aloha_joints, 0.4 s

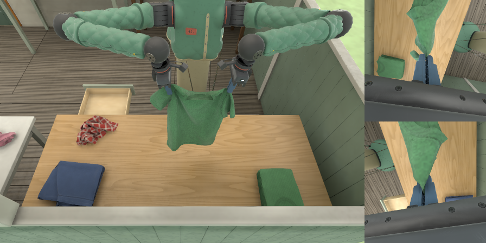R joints 114 46 -94 105 114 -90 -29, 728 -160 1401, 0 17 -99, 100 -1 0, 3. L joints 116 40 -95 104 116 -87 -26, 729 91 1412, 0 -17 -99, -100 1 0, 2. Torso joints 814. Base. Camera 1387 -121 2116, -57 1 -82, 2 100 1
[2.019, 0.691, -1.655, 1.808, 2.020, -1.527, -0.455, 0.02, 1.994, 0.802, -1.638, 1.840, 1.992, -1.565, -0.503, 0.03, 0.814, 0.000, 0.000, 0.000]

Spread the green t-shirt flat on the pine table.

[2.014, 0.650, -1.680, 1.733, 1.954, -1.529, -0.497, 0.03, 1.995, 0.760, -1.670, 1.766, 1.929, -1.560, -0.553, 0.03, 0.815, 0.000, 0.000, 0.000]
